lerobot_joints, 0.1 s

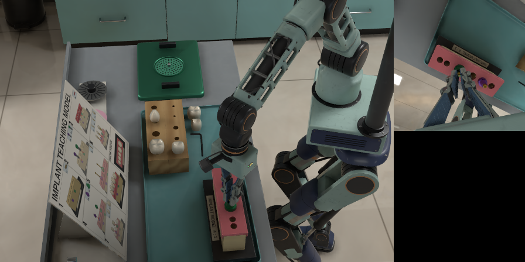R joints -65 31 -2 86 1 62 2, 272 488 137, 0 1 -100, 88 -48 0, 8. Torso joints 332. Camera 155 1427 1318, 15 -69 -71, -98 -21 0
{"j1.pos": -64.7, "j2.pos": 31.1, "j3.pos": -1.6, "j4.pos": 86.2, "j5.pos": 0.9, "j6.pos": 62.1, "j7.pos": 1.6, "grip.pos": 6, "t1.pos": 332.1}

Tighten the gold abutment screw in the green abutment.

{"j1.pos": -68.7, "j2.pos": 31.2, "j3.pos": -7.0, "j4.pos": 86.1, "j5.pos": 3.8, "j6.pos": 62.5, "j7.pos": 26.2, "grip.pos": 0, "t1.pos": 332.2}
